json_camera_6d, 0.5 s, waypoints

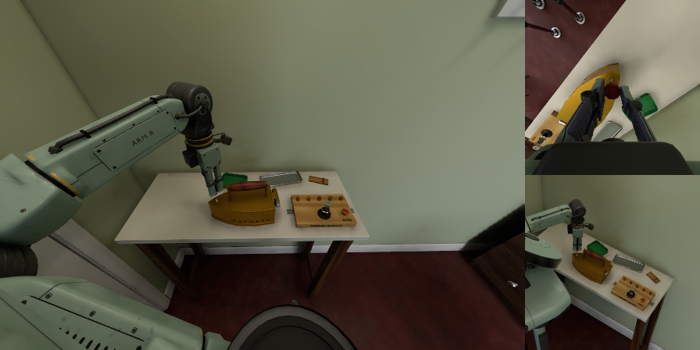R -151 31 527, 0 75 66, -70 -47 54, 26. Base. Camera 521, 0 -75 -66
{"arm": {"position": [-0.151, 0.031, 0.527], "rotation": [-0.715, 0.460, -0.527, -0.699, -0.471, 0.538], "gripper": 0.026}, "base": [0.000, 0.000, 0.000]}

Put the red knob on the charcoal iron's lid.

{"arm": {"position": [-0.150, 0.039, 0.532], "rotation": [-0.703, 0.468, -0.536, -0.712, -0.460, 0.531], "gripper": 0.022}, "base": [0.000, 0.000, 0.000]}
